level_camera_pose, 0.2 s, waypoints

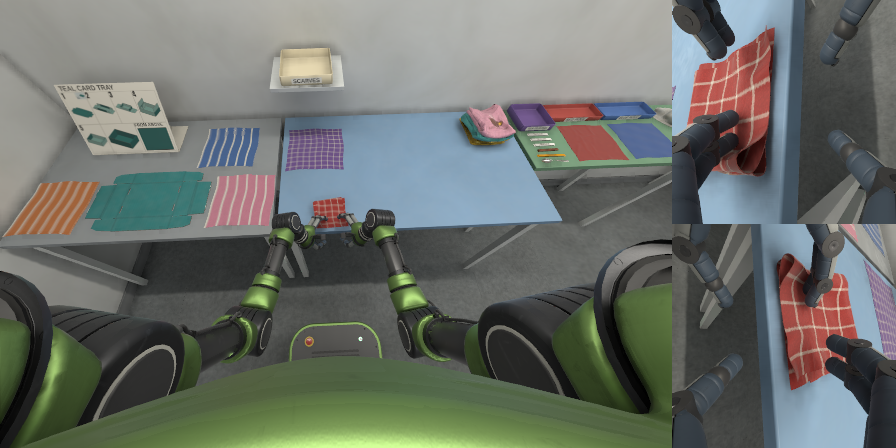R 27 863 447, -53 65 55, -3 -66 75, 77, tips 0 -48 146, 12 47 147, -12 46 147. L -53 887 447, 49 67 56, 2 63 -77, 83, tips 0 51 146, 12 -49 147, -12 -50 146. Base. Camera 1634, 0 88 48, 100 0 0
R507716362447565555497434575077t500500500i500500500m500500500 L487722362549567556502563423083t500500500i500500500m500500500 B500500500

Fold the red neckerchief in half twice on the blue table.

R507715362447565555497434575078 L487722362549567556502563422081t500499500m500506501
